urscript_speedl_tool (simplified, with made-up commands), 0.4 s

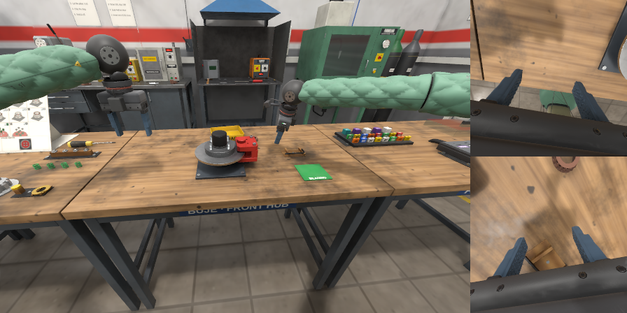R 197 331 717, -10 96 27, 26 -24 93, 72. L -320 219 503, 0 100 0, 100 0 4, 80. Base. Head -6 31. Camera 410, 0 53 85, 100 0 0

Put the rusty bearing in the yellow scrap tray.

right: speedl(in_tool([0.169, 0.094, 0.083, 0.29, -0.26, 0.56]), a=5)
right: rq_move(88)
left: speedl(in_tool([0.000, -0.001, 0.000, 0.00, 0.00, 0.00]), a=5)
left: rq_move(69)
set_base([0.000, 0.000, 0.000])
set_head([0.00, 0.00])
